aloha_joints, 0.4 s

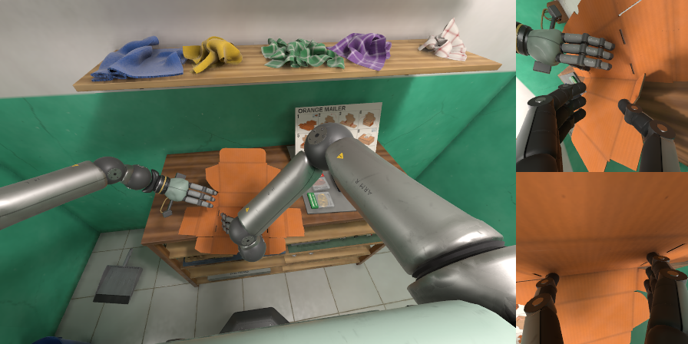R joints 86 -4 -135 106 -57 -63 110, 498 11 826, 74 12 -66, -8 99 9, 126, tips 0 -76 144, 23 73 147, 0 74 147, -23 74 147. L joints 75 53 -98 92 -37 29 10, 543 131 923, 1 -77 -64, 57 53 -63, 48, tips 0 34 144, 23 -32 147, 0 -32 147, -23 -32 147. Torso joints 781. Base. Head -7 48. Camera 130 -9 1506, 66 -8 -74, -12 -99 0
[1.313, 0.932, -1.706, 1.612, -0.646, 0.510, 0.173, 0.38, 0.000, 0.034, 0.144, 0.023, -0.032, 0.147, 0.000, -0.032, 0.147, -0.023, -0.032, 0.147, 1.494, -0.062, -2.354, 1.843, -1.002, -1.102, 1.917, 1.00, 0.000, -0.076, 0.144, 0.023, 0.073, 0.147, 0.000, 0.074, 0.147, -0.023, 0.074, 0.147, 0.781, 0.000, 0.000, 0.000, -0.118, 0.837]

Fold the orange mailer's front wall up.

[1.282, 0.973, -1.688, 1.650, -0.620, 0.503, 0.205, 0.38, 0.000, 0.034, 0.145, 0.023, -0.032, 0.147, 0.000, -0.032, 0.147, -0.023, -0.032, 0.147, 1.458, -0.077, -2.318, 1.799, -1.112, -1.090, 1.935, 1.00, 0.000, -0.076, 0.144, 0.023, 0.064, 0.150, 0.000, 0.073, 0.147, -0.023, 0.073, 0.147, 0.780, 0.000, 0.000, 0.000, -0.117, 0.837]
